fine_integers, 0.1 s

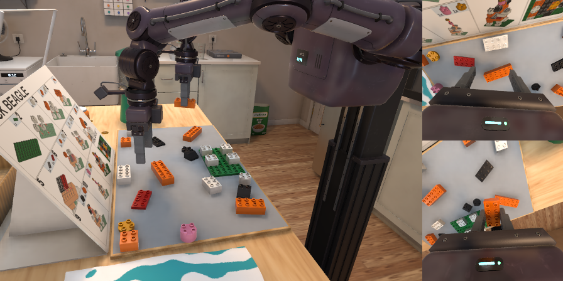R 447 -163 154, 0 -1 -100, -33 -95 1, 30. L 588 50 94, -1 0 -100, -27 -96 0, 76. Base. Camera 614 698 410, -26 -87 -41, -96 27 5
44723,-16266,15384,30913,-5197,95,3047,58766,4994,9368,31116,-4217,-160,7647,0,0,0

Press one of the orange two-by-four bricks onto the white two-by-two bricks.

41515,-11726,12452,31267,-3047,-34,17,62803,5459,8473,31410,-1122,-43,7647,5,-7,-4
